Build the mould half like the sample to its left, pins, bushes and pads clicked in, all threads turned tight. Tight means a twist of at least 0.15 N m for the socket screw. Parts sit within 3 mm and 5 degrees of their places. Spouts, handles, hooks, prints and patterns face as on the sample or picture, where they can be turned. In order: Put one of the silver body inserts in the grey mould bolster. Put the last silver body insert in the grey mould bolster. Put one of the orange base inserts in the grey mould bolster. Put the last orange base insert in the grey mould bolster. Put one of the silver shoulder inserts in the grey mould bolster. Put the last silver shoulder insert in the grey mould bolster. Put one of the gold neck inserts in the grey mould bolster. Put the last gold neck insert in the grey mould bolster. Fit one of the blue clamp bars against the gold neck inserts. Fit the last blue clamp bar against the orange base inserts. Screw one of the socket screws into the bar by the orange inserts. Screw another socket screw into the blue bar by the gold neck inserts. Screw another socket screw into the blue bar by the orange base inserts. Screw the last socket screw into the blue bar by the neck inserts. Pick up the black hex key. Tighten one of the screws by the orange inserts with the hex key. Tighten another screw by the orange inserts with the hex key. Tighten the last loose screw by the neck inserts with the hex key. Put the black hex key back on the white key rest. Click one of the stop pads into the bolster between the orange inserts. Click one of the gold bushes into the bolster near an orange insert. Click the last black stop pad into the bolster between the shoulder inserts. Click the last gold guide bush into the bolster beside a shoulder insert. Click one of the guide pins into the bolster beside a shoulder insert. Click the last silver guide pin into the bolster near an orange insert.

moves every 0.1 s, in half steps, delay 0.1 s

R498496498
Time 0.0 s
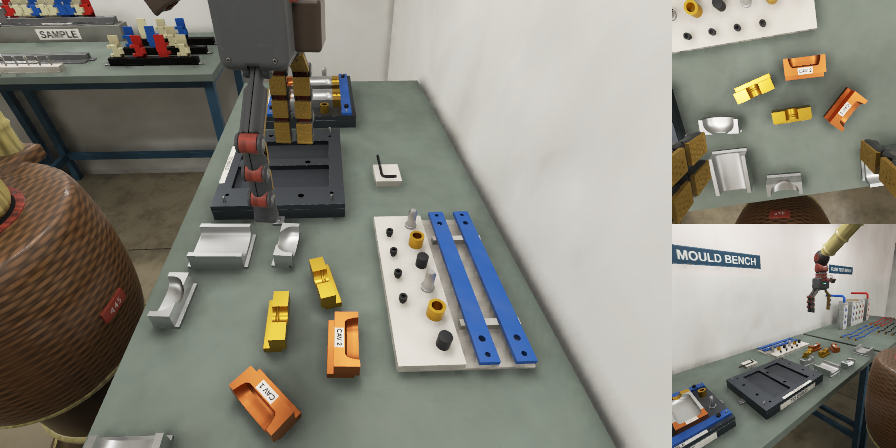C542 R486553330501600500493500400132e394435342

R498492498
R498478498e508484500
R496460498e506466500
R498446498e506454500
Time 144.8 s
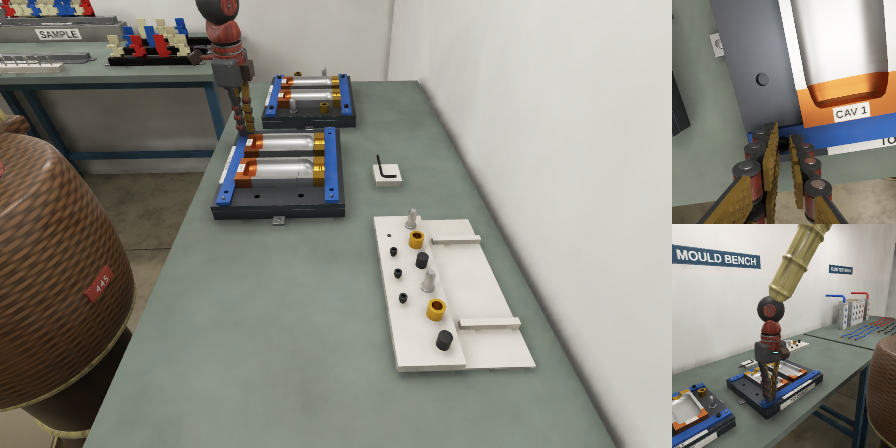C542 R440604459500600508468508406010e402449404

R500498498500622510500
R500498498500622510500
R500500498500620508500
R500500498500616508500
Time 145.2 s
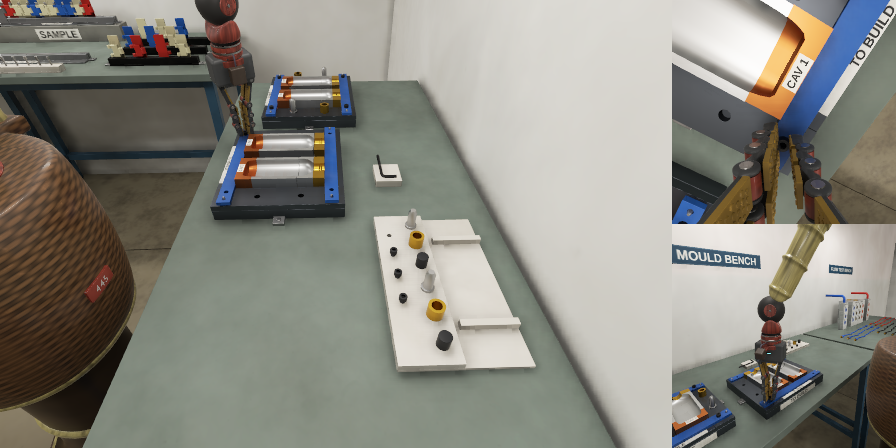C542 R440604459500600508407503463010e403449405

R500500498500606508500
R500500498500580508500
R500500498500550504500
R500500498500524502500
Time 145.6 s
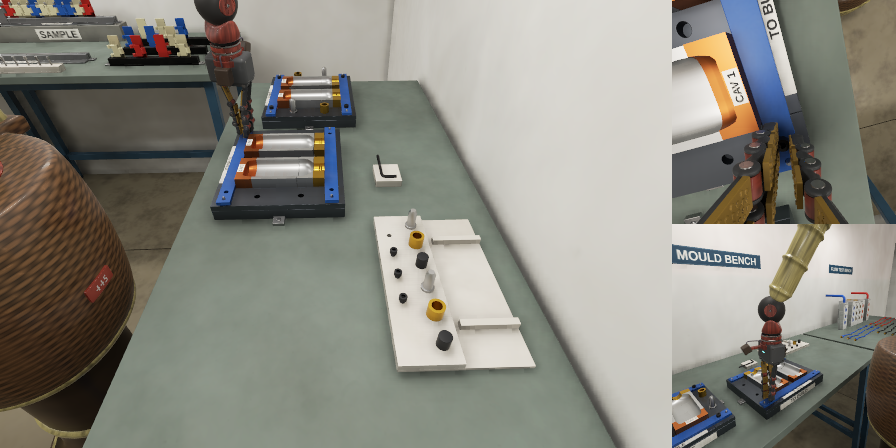C542 R440604460500600509404497528010e403449405

hold
hold
R500500496500500500510
R500500496500500500507
hold
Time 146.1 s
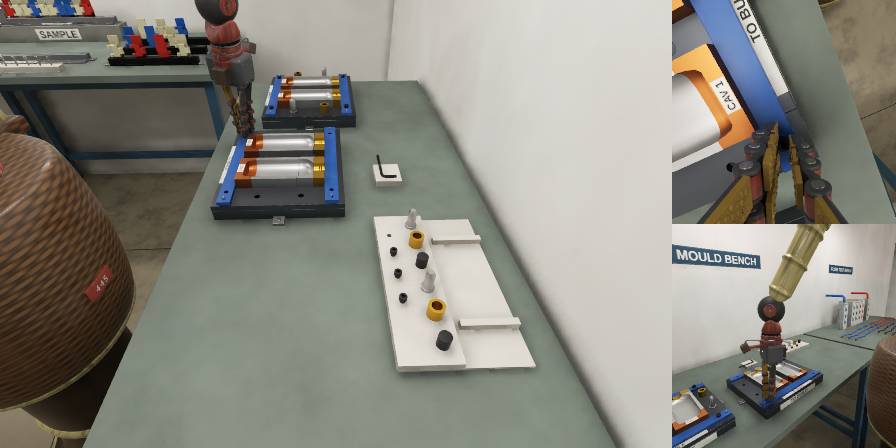C542 R440604460500600509406497534010e403449405

hold
hold
hold
R496498498
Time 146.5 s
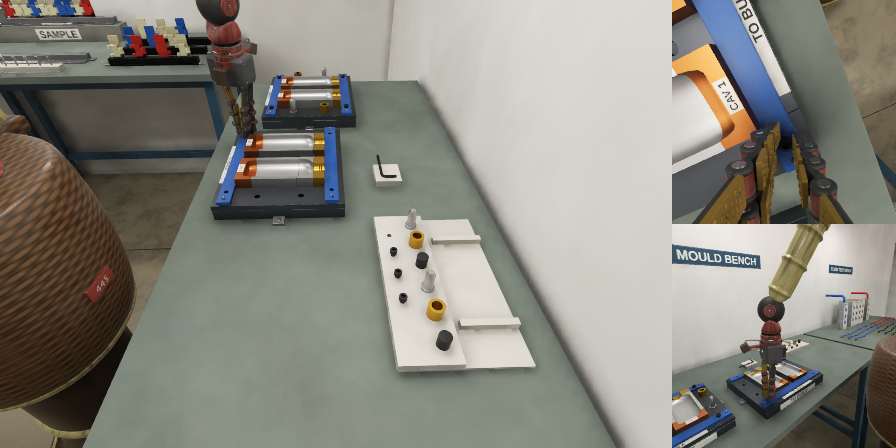C542 R440604459500600509406497535016e403449405

R496492498
R496488498
R498484498
R498484498500496500500
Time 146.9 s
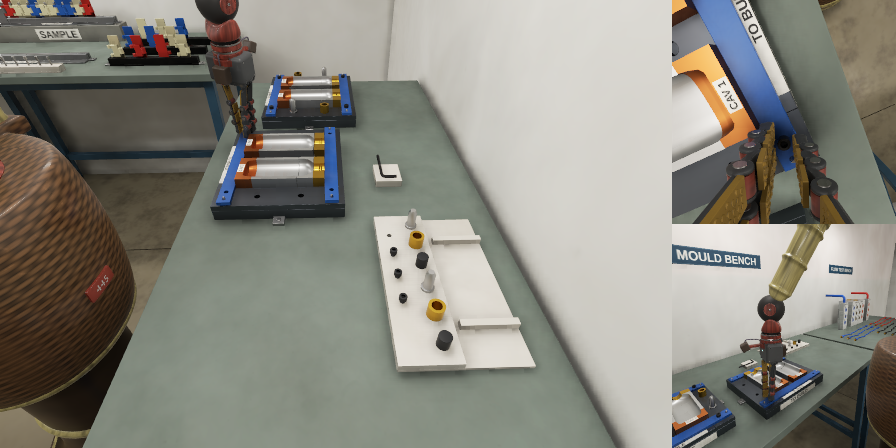C542 R440603459500600509406497534017e403448405

R498484498500486498500
R498488498500468496500
R498492498502438494500
R498496498502410494500
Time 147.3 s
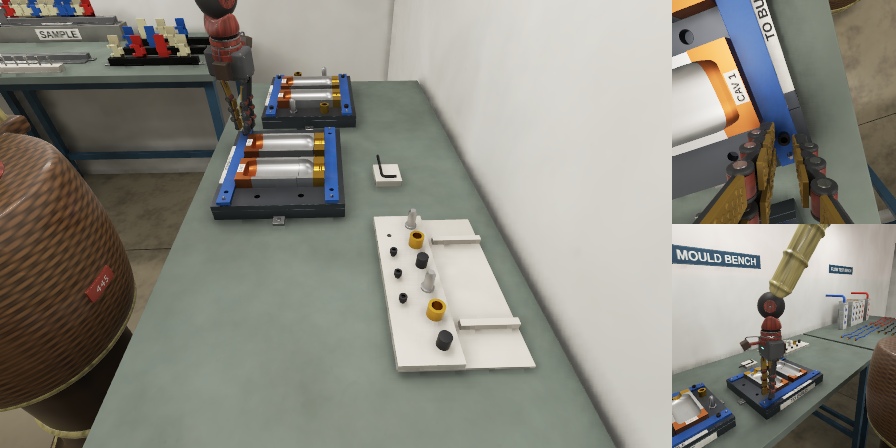C542 R440601459500600509401499512017e402447403

R498496496500392492500
R498498498500384490500
R498496498502380490500
R498496498502378490500
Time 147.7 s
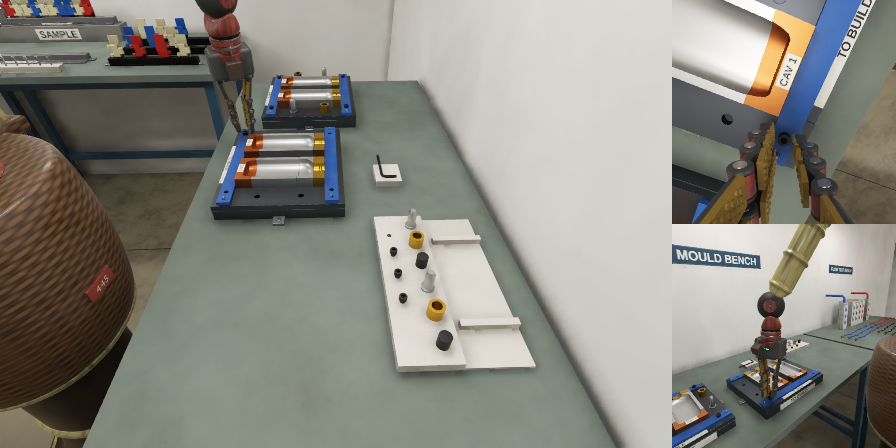C542 R440601459500600509422505437017e402447403

R498496496502378490500
R500496498500378490500
R500496498500380490500
R500496500502380490500
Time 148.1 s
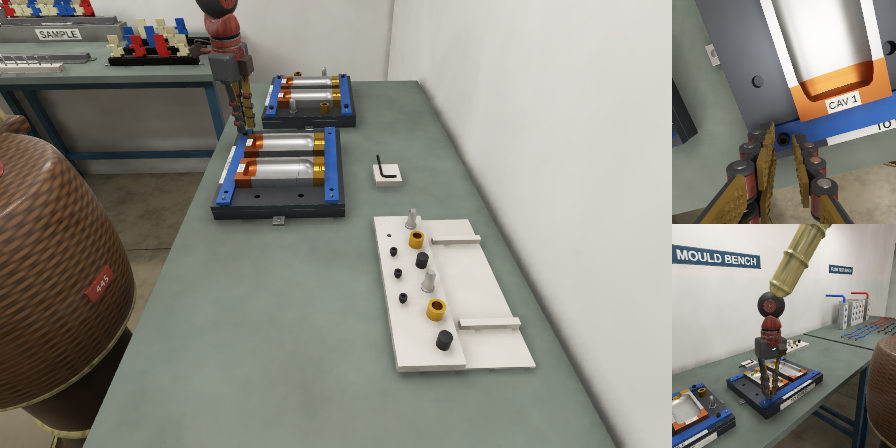C542 R440600459499600508487508401017e401448403

R498496498502378490500
R498496498502378488500
R498496498502378488500
R498496500500378490500
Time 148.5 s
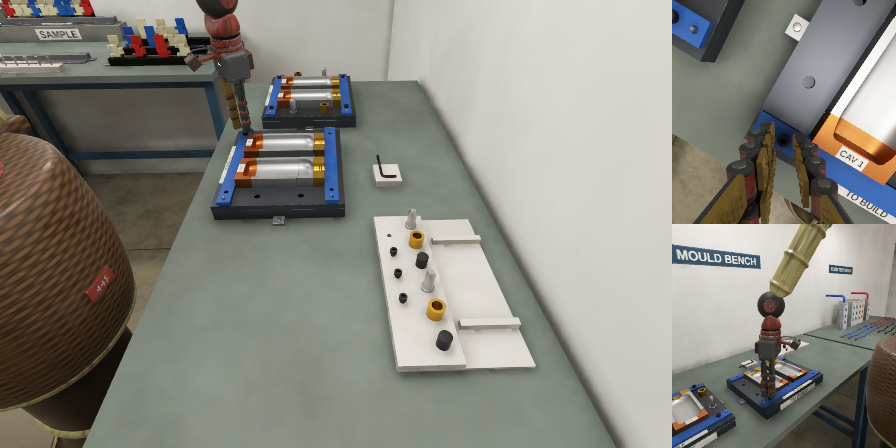C542 R440600459500600509574506433017e401448402

R498496500500380490500
R498498500500380490500
R498496498502378490500
R498494498502378490500
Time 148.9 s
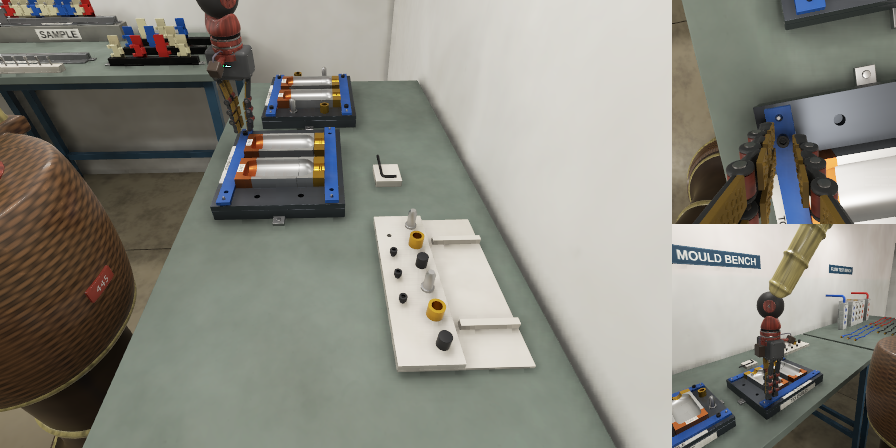C542 R440601460500600508600500501017e401449402

R496496498502378490500
R496498498500378488500
R496498498500380488500
R498496500502380490500
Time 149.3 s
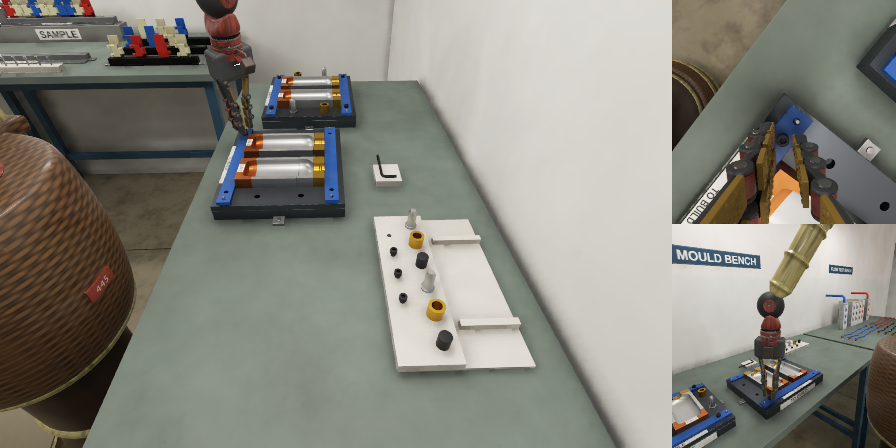C542 R440600460500600508556493583017e400449402

R498496498502378490500
R498496496502378490500
R496498496500386490500
R496498498500396490500
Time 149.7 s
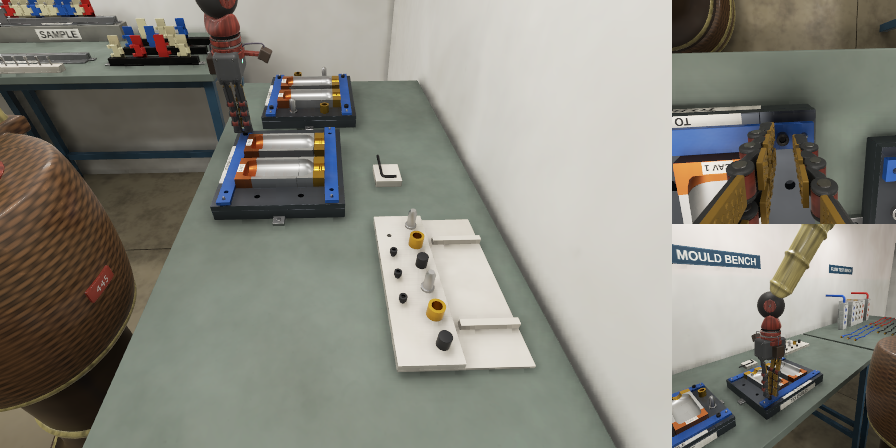C542 R440600459500600509475492596017e400449401

R498500500500422492500
R498500498502448496500
R498504498500476498500
R498506498500492500500
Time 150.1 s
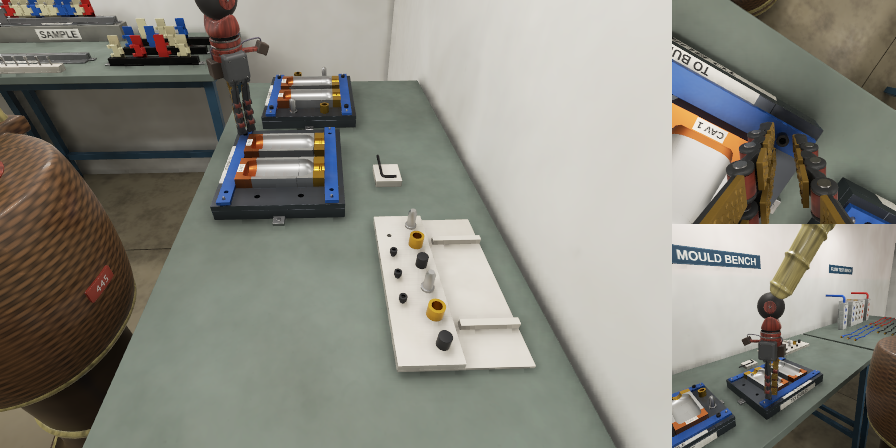C542 R440601460500600509439493579017e400450401

R498508498
R498508498
hold
R498500498500500500483
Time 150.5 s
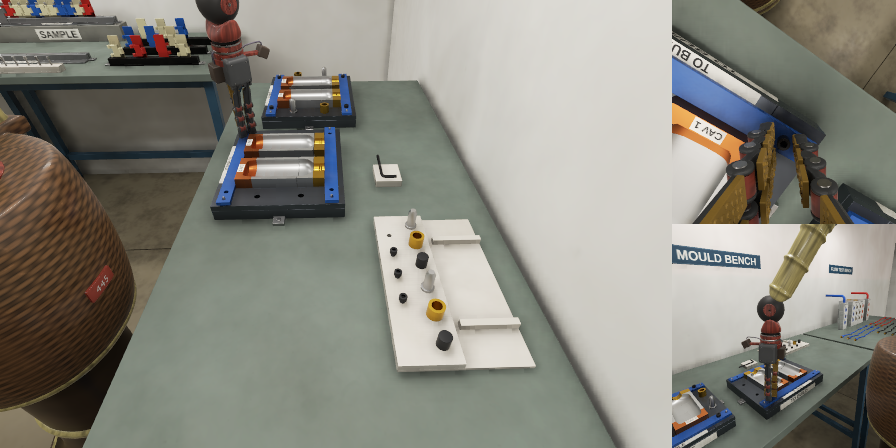C542 R440604460500600508438493578017e401451402

hold
hold
hold
hold
hold
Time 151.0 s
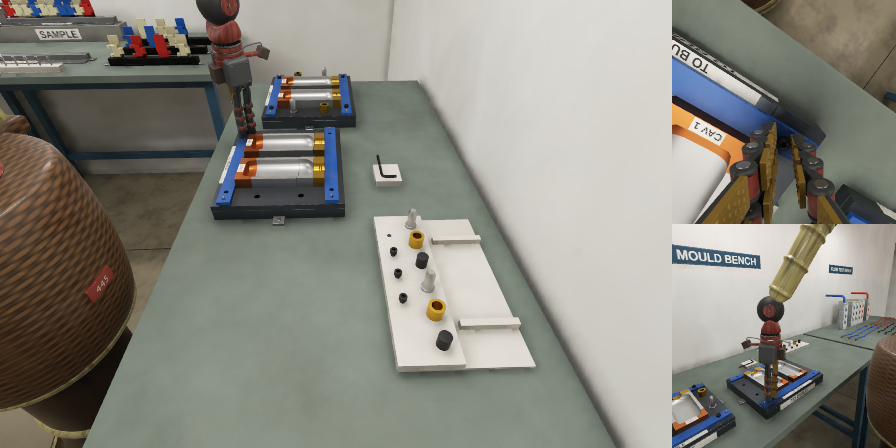C542 R440604460499600508438493578011e401452402

R498496498
hold
hold
hold
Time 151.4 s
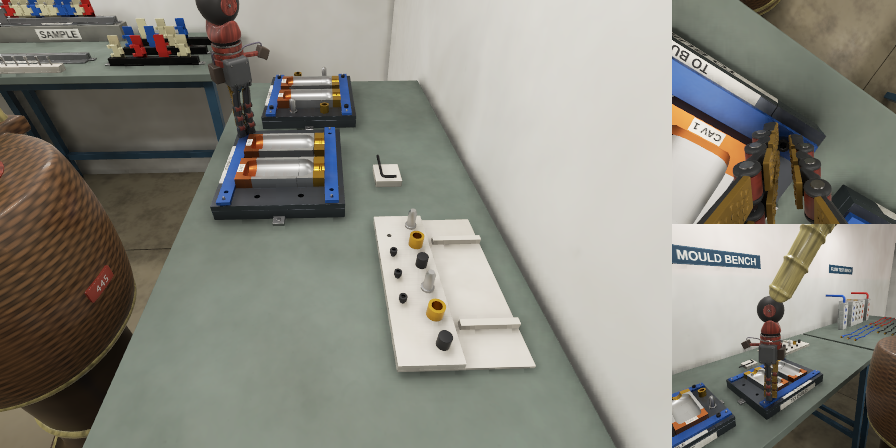C542 R440604460500600508438493578009e401452402

R498496498502514500500
R498496498502534502500
R500498498500564504500
R500498498500588508500
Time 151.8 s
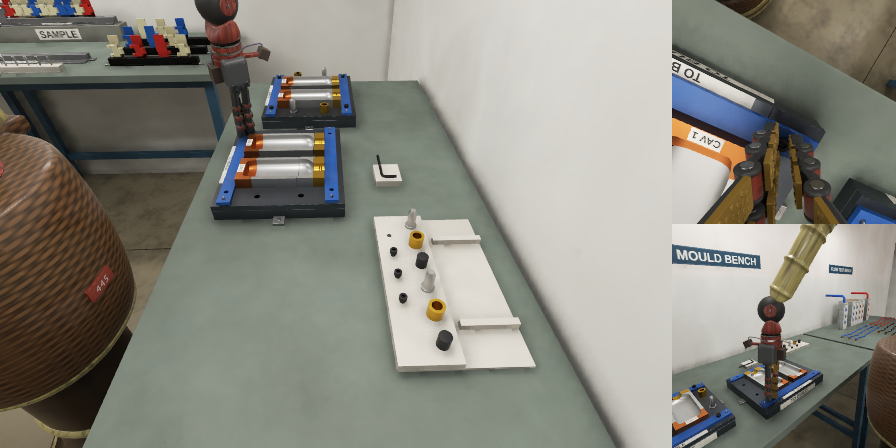C542 R440604460500600508458492590009e401451402

R500498498500608510500
R500498498500618510500
R500498498500620510500
R500498498500622510500
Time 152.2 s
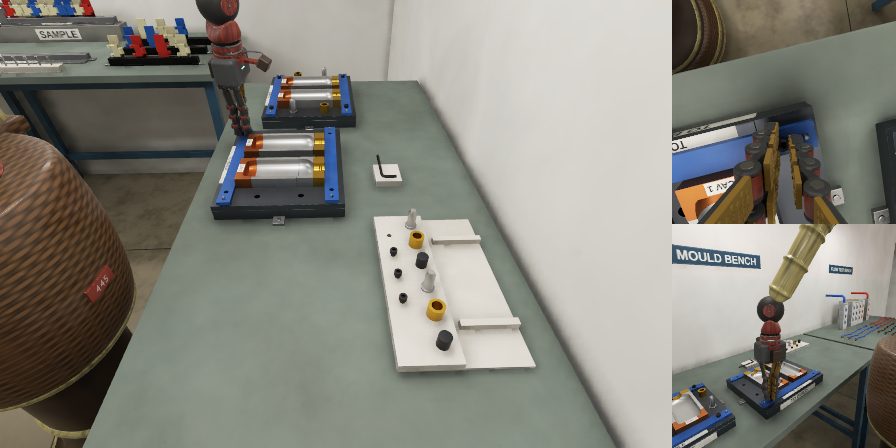C542 R440604460500600508535492593009e401451403

R498498498500622510500
R498498498500622510500
R498498498500622510500
R498498498500622510500
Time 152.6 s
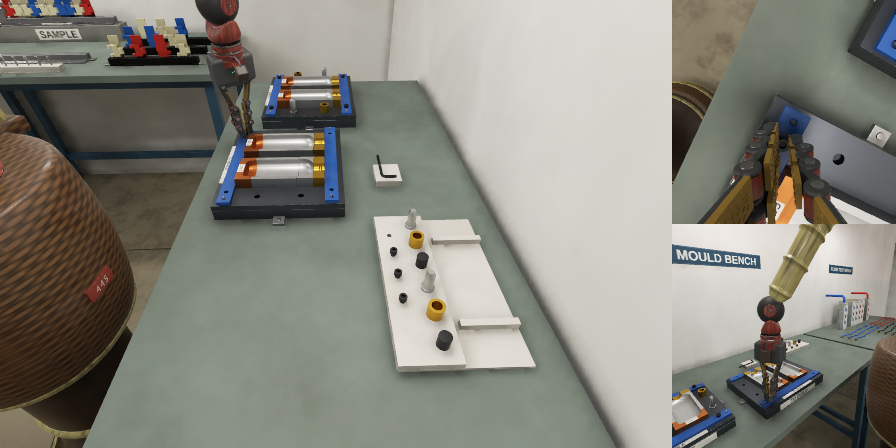C542 R440604460500600508594497534009e402451403

R498498498500622510500
R500498498500620510500
R500498498502622510500
R498498498502622510500
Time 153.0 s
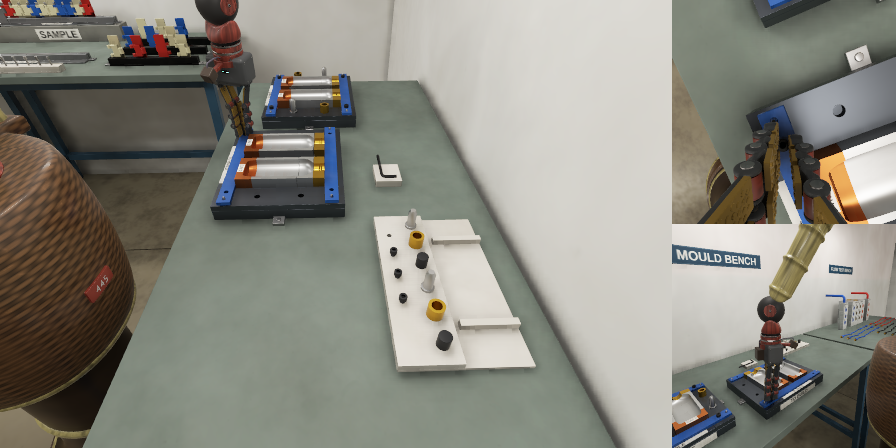C542 R440604459500600508587504452009e402450404

R498498498500622510500
R498498498500620512500
R498498498502622512500
R498498498502622510500
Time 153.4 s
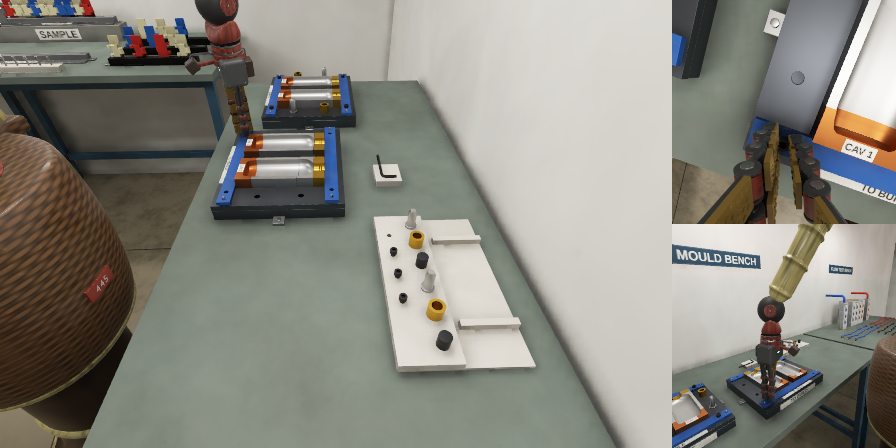C542 R440604459500600508520508402009e402450404

R500498498500622510500
R500498498500622510500
R500498498500622510500
R500498498500622510500
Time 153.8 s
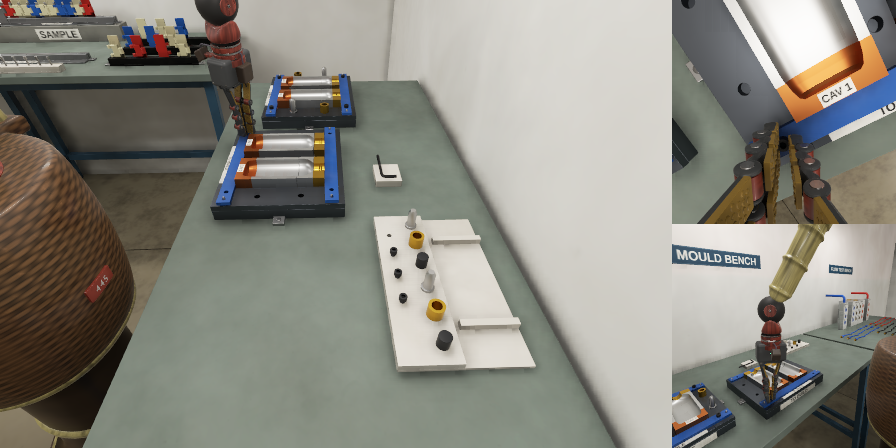C542 R440604459500600508448507415009e402450404

R500498498500622510500
R500498498500620510500
R500498498500616508500
R500498498500606508500
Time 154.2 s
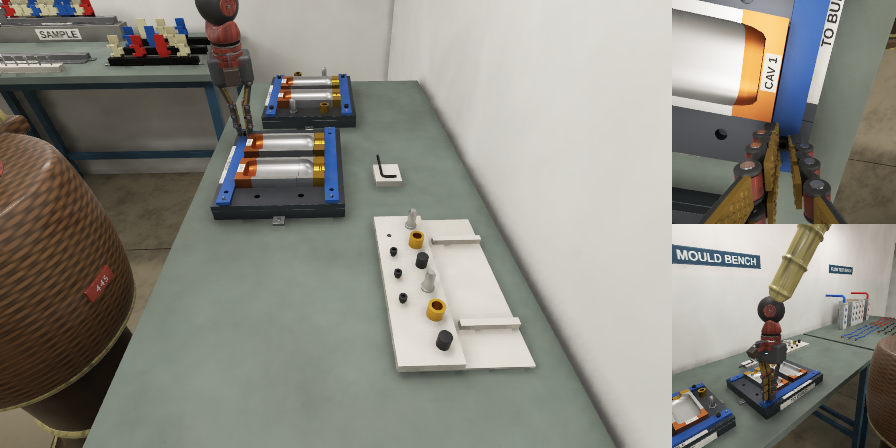C542 R440604459500600508401501483009e403449405

R500498498500580506500
R500500498500550504500
R500500496500524502500
hold
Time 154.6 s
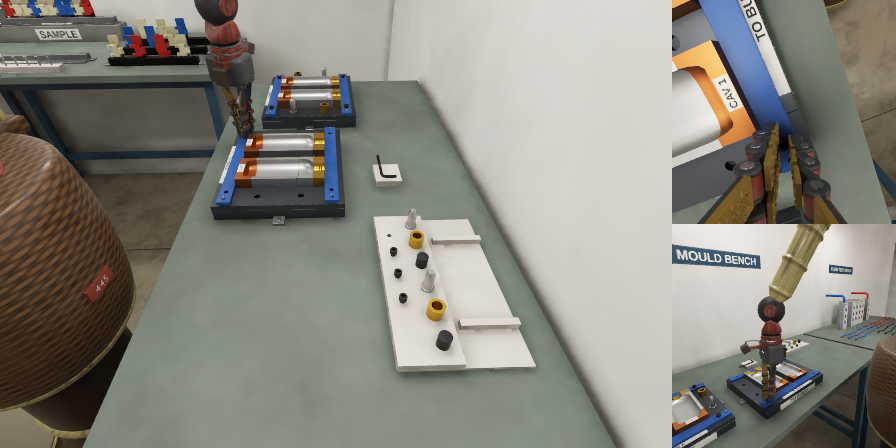C542 R440604460500600508406497533009e403449405

hold
R500500496500500500510
R500500496500500500508
hold
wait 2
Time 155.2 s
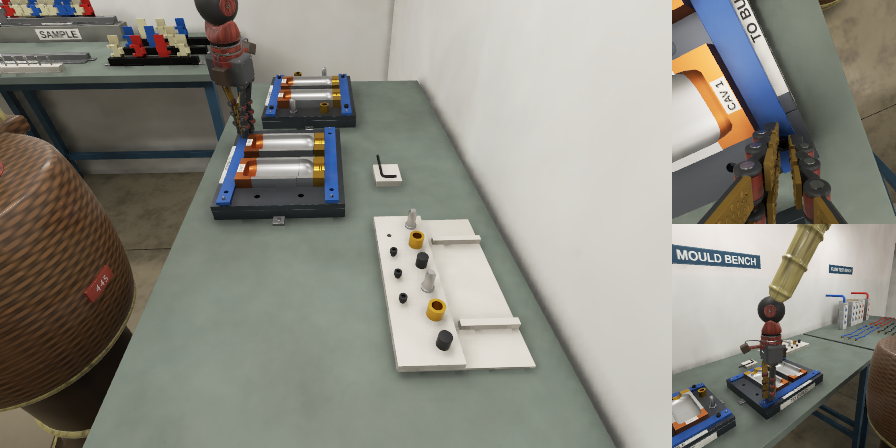C542 R440604460500600508406497534010e403449405

hold
R496498498
hold
hold
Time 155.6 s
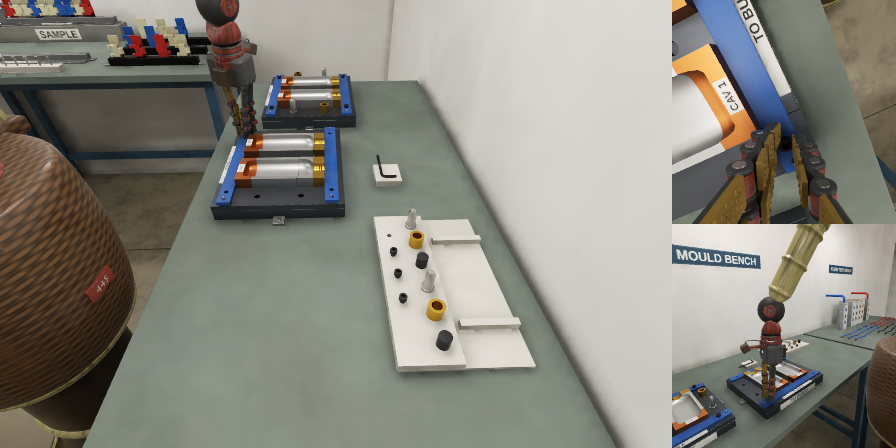C542 R440604459500600508406497534016e403449405

hold
hold
R498486498
R498470498500500500507
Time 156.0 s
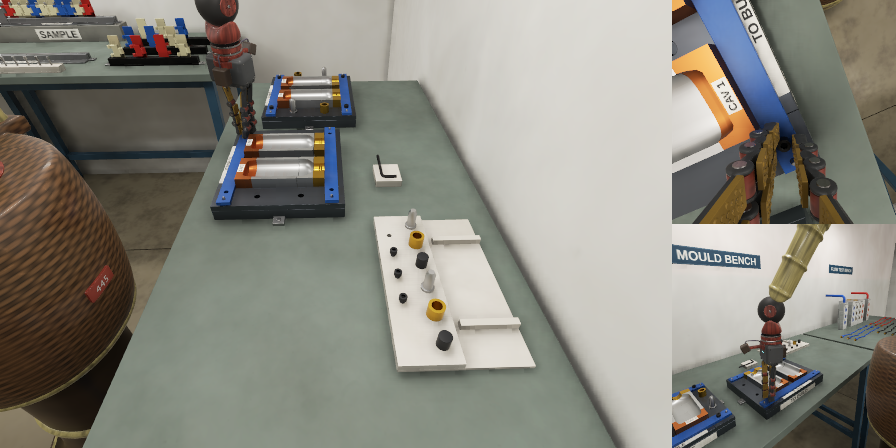C542 R440604459500600508406497534016e403449405

R504456494502492500500
R508454484500482498500
R522468468500460496500
R536486456500438494500
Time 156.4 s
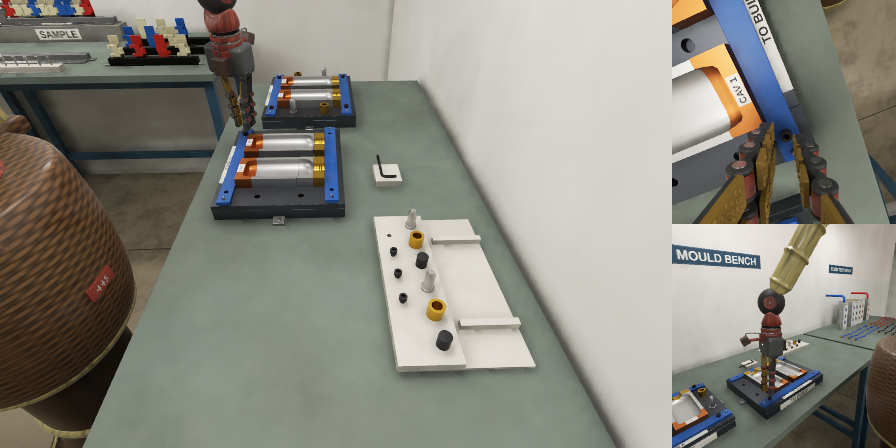C542 R441597458500600509404497528020e401445401

R552496440498416494500
R560498430498402494500
R562496426498394492500
R562496424498392492500
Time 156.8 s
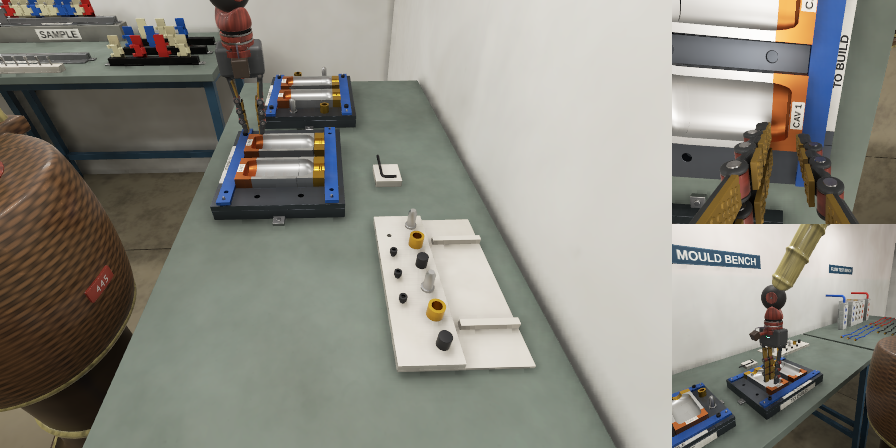C542 R451596447499600508403501475024e406444395

R562494426498392492500
R562496426498392492500
R562498424498392492500
R562498424498392492500
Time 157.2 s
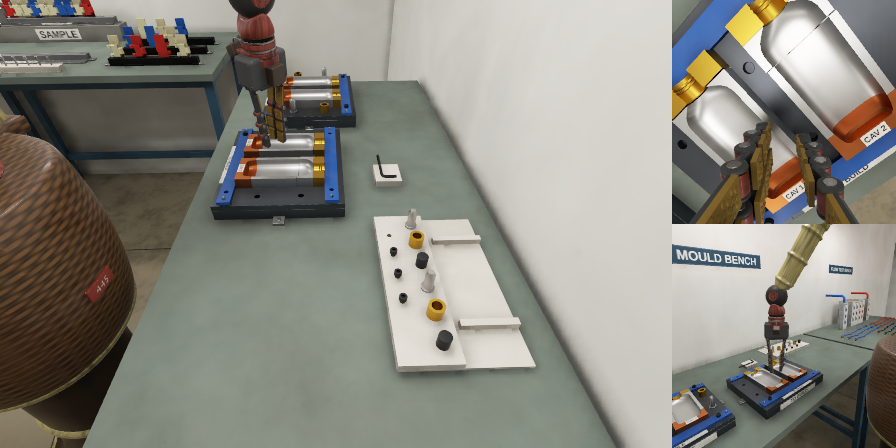C542 R465596430499600506456506410024e414444386

R564496424498392492500
R564496426498392494500
R562496426498392494500
R562496426498392494500
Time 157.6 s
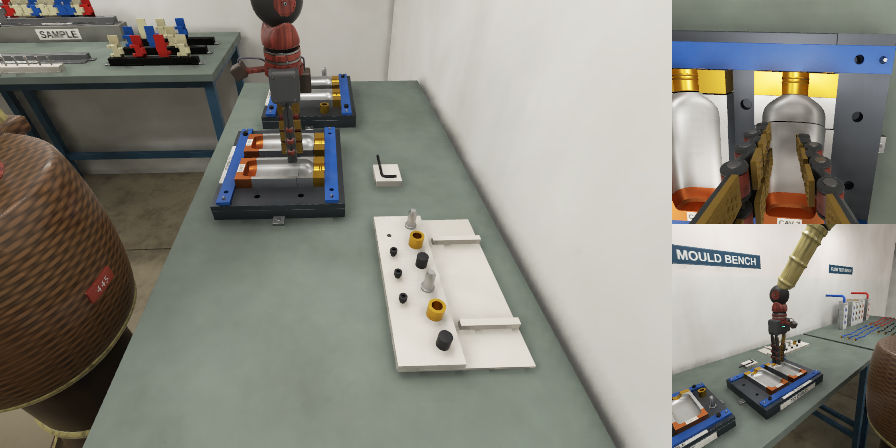C542 R479596415499600505530505405024e420446378

R562498424498390494500
R562496424498390494500
R562496424498392494500
R564496426498392494500
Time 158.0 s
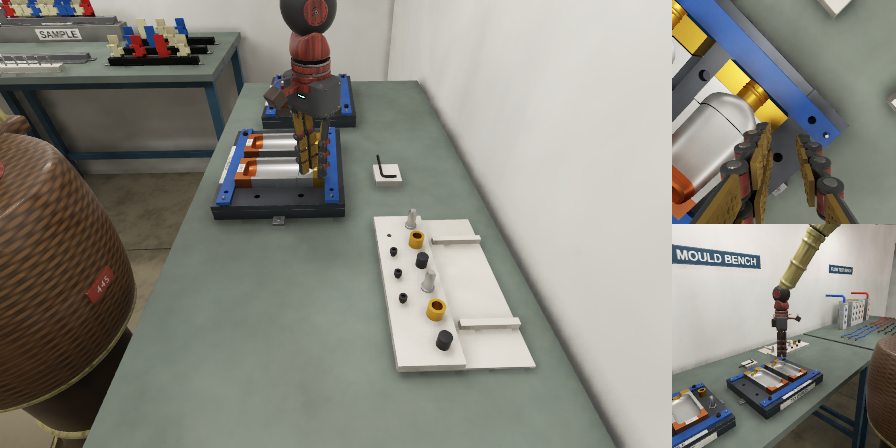C542 R492596399499600504588502452024e427449371

R562496426498392496500
R562496426498392496500
R564496426498392496500
R564498426498392496500
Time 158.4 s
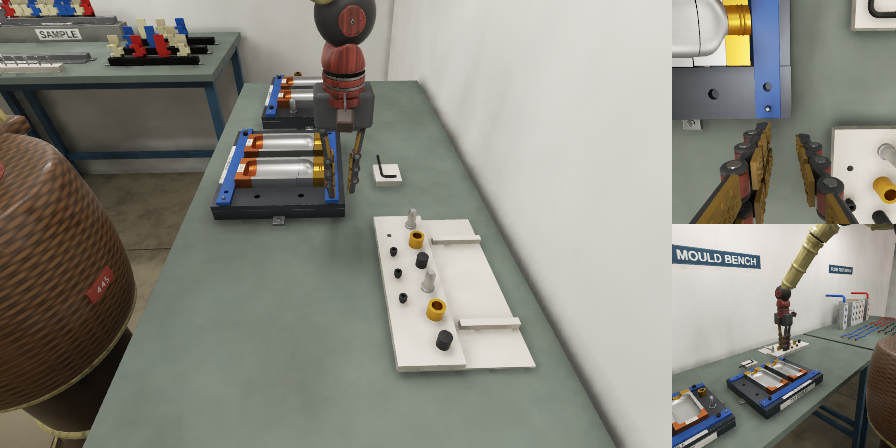C542 R503596386499600503599500517024e432451365

R562496426498392496500
R562496426498394496500
R556502432498402498500
R548508440498416498500
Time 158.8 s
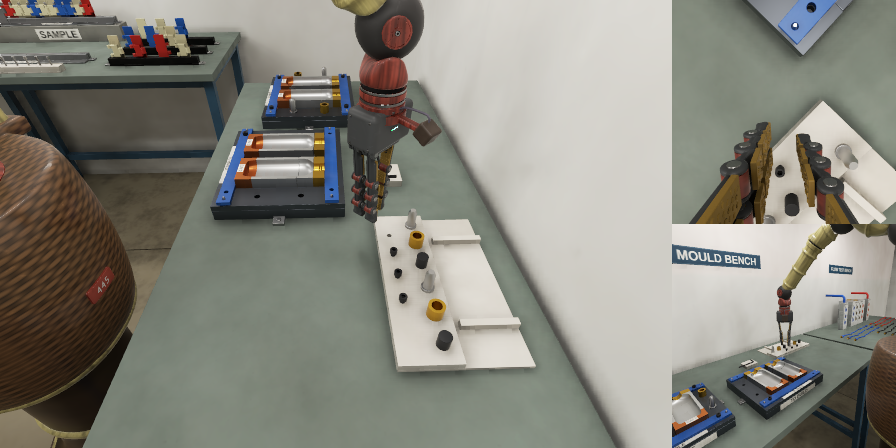C542 R517596371500600501560499580024e439456358

R534514458498438498500
R520516474500460498500
R506512488
R500500496500494498500
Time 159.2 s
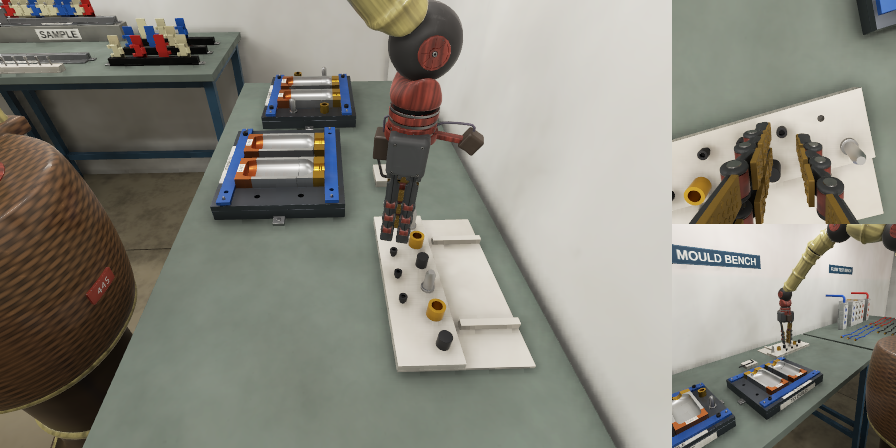C542 R525599362500600500518500598024e444462354

hold
R496496498
hold
R498498498
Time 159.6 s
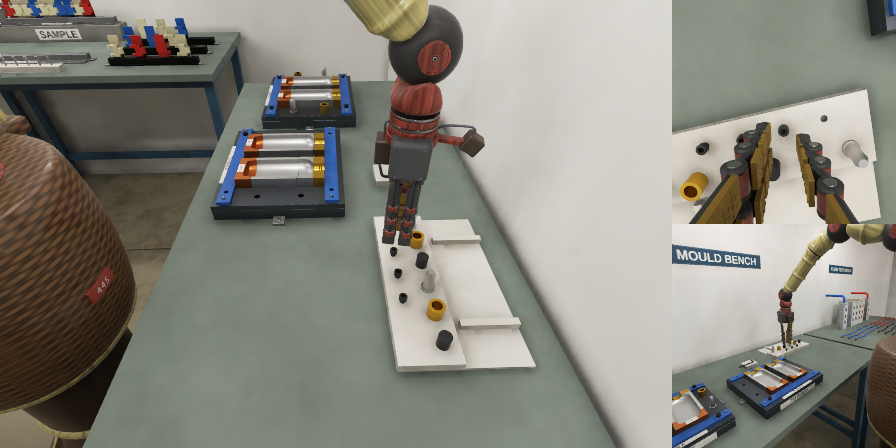C542 R525599361500600500515500599024e444462354

hold
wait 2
R498496500
hold
hold
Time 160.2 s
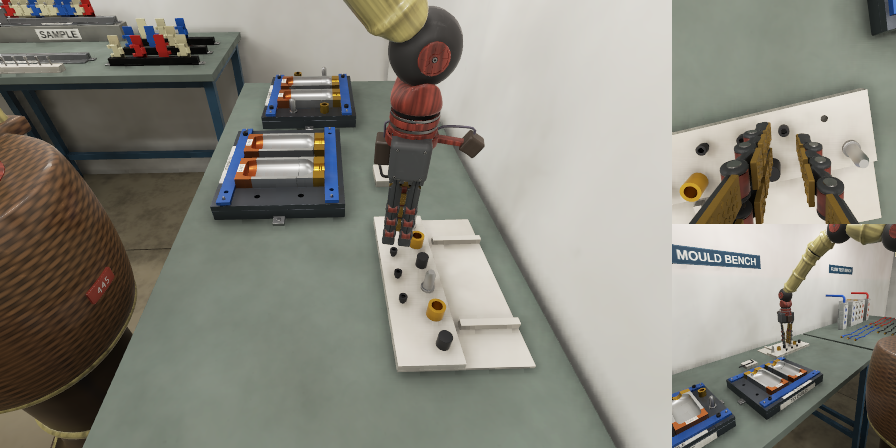C542 R525600361500600500515500599024e444462354

hold
R496500498
R496504498
R496514498
R496524498
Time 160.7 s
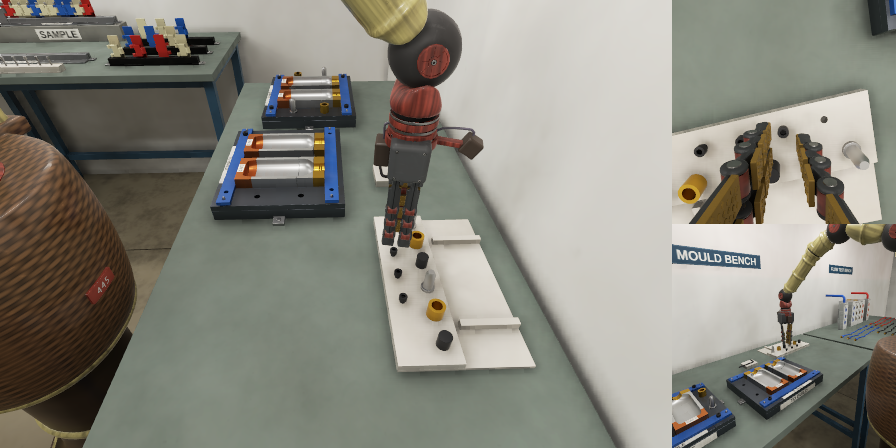C542 R525601361500600500515500599024e445463354

R496534498
R498534498
R500522498
R498512498
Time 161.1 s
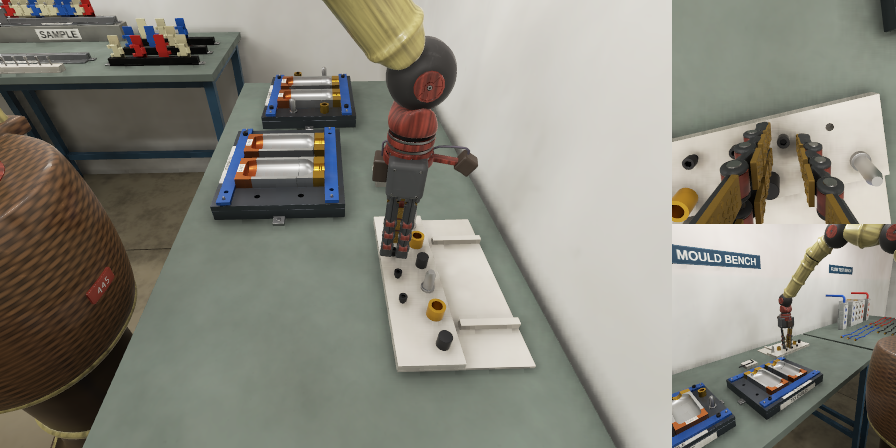C542 R525608361500600500515500599024e447467354

hold
hold
hold
R498496498500500500476
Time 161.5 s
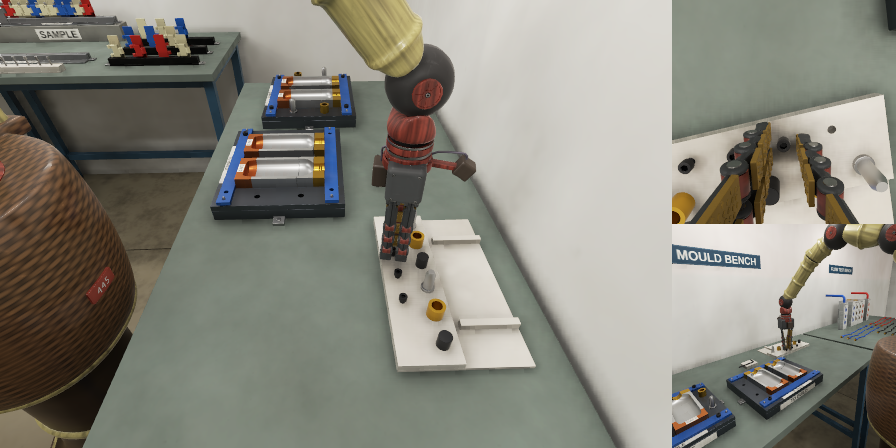C542 R525609361500600500515500599024e448467354

hold
hold
hold
hold
hold
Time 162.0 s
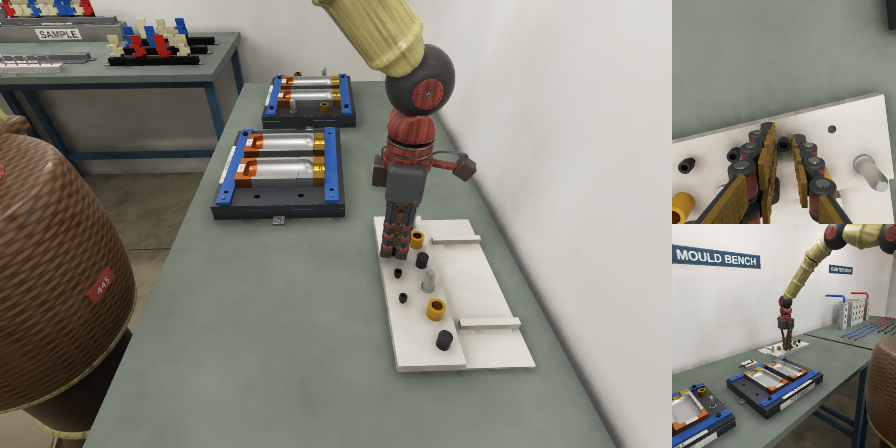C542 R525609361500600500515500599011e448467354

hold
hold
hold
hold
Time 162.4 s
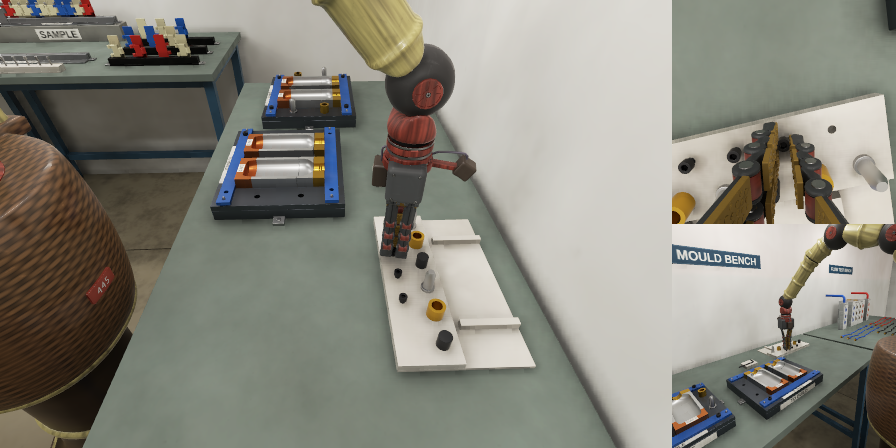C542 R525609361500600500515500599010e448467354

R498492498
R498484498
R498472498
R498460498
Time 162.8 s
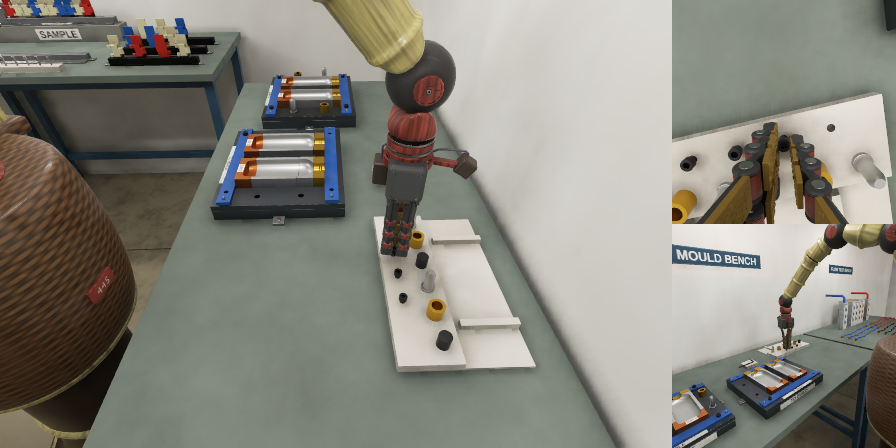C542 R525607361500600500515500599010e447467354

R496446500
R496438506
R488444524500496500500
R482458548500490502500
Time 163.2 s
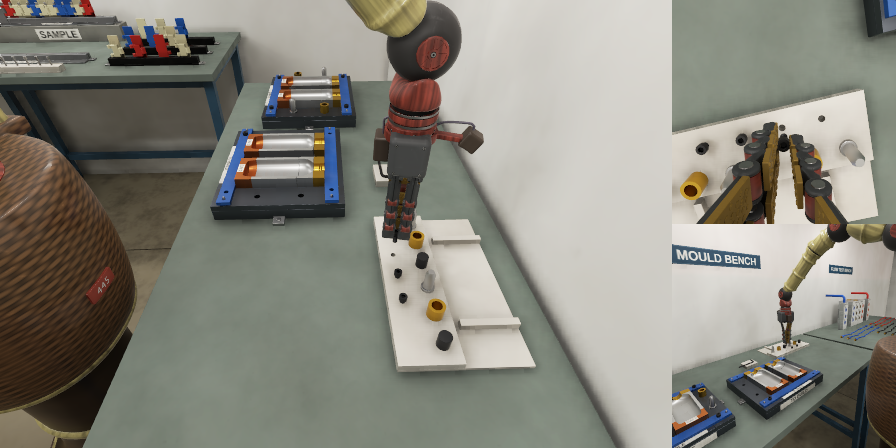C542 R524596363501600500514500599010e442459355

R472476578500484502500
R466488604500480500500
R458498620500476500500
R456498626500476500500
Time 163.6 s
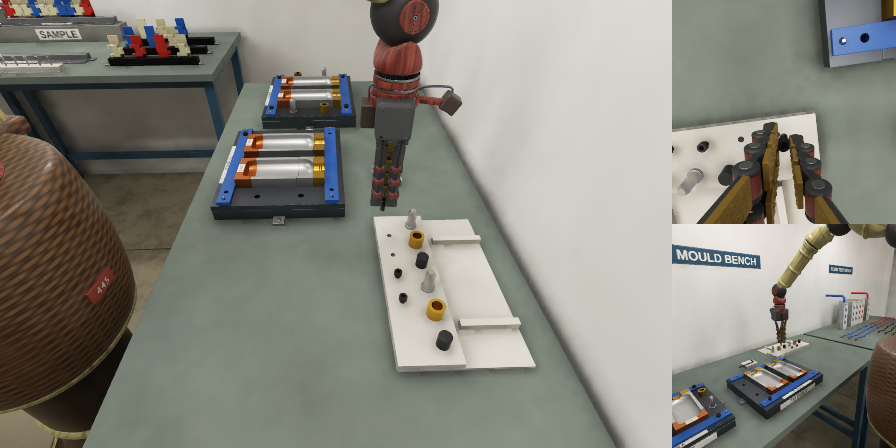C542 R519593380500600500503500600010e440457362

R456496626502474500500
R458494626502474500500
R456496626502474500500
R457496628502476500500
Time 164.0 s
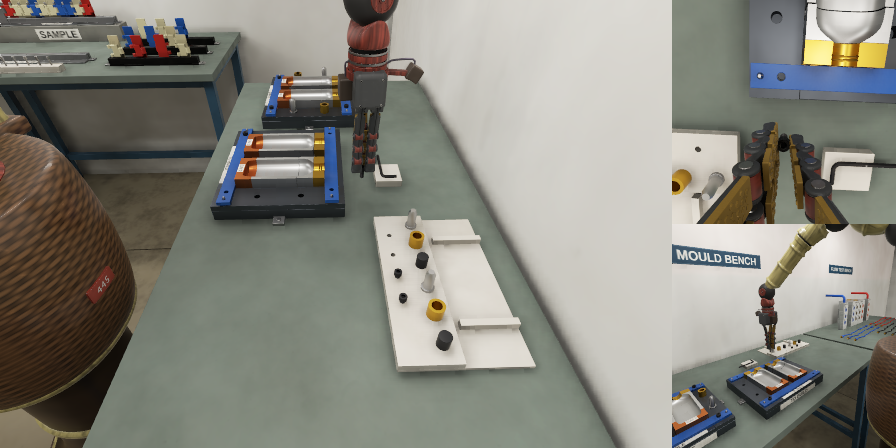C542 R510593410501600499483501598010e434457379

R457496628502476500500
R459496628502474502500
R458498626502474502500
R460496626502474500500
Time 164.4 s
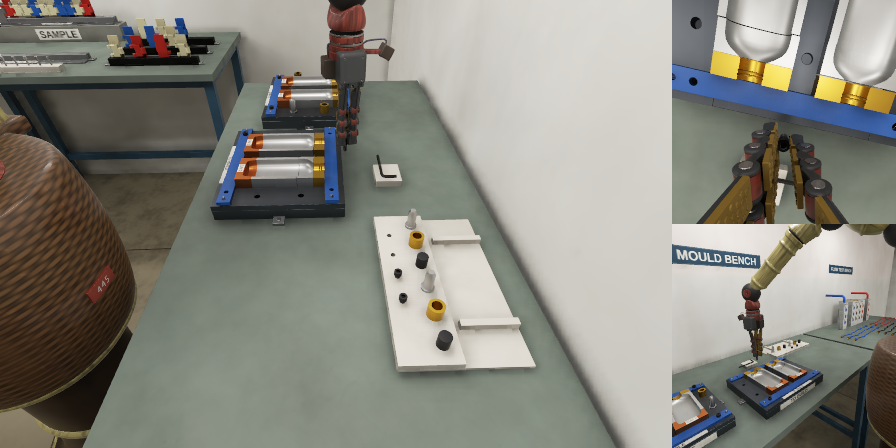C542 R503593433500600499467501594010e431459389

R460496618502476500500
R462496606502480500500
R472504578502484500500
R480514552502490500500
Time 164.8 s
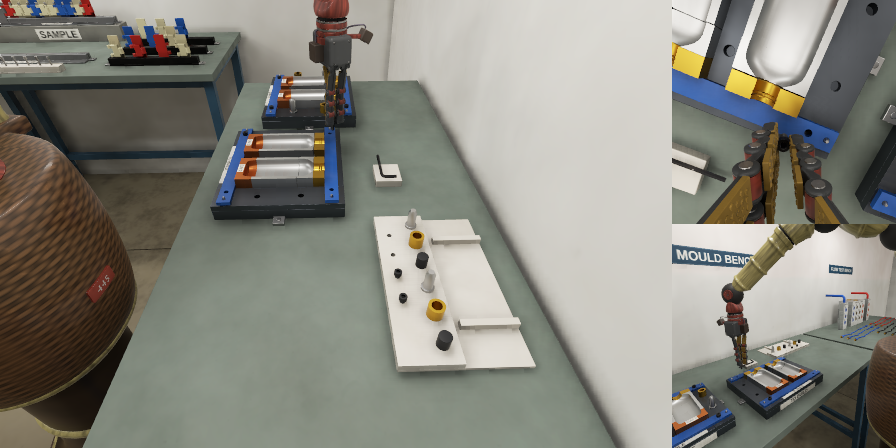C542 R495594459500600499452501588010e427464404

R490518524502494500500
R496514506
R498506498502500500500
hold
